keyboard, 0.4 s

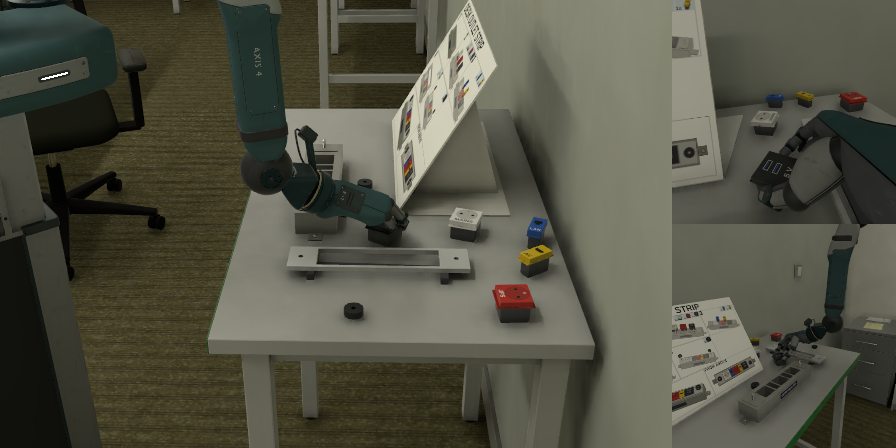R 67 649 1188, 34 70 62, 88 0 -48, 29, tips 16 16 125, 15 75 125, 6 45 65. Base. Camera 1536, -1 48 88, 100 2 0

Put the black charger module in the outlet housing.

> z16 thumb 0 -8 0 index 0 10 0 middle 0 0 7
